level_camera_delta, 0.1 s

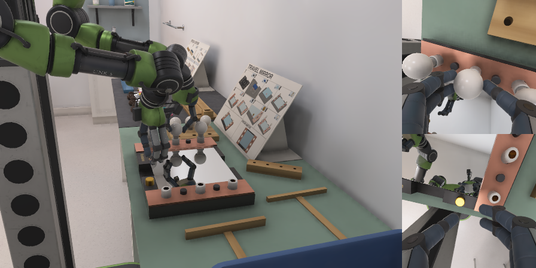R -116 373 784, 1 100 0, 58 0 -81, 31, tips 0 -24 145, 12 23 146, -12 23 146. L -72 405 1072, -25 96 -8, 88 26 38, 37, tips 0 28 145, 12 -26 147, -12 -26 147. Base. Camera 505, 1 37 93, 100 -3 0

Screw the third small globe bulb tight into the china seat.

R500500500500500500499t500500500i500501500m500500500 L500500500500501500493t500499500i500501499m500501499 B500500500
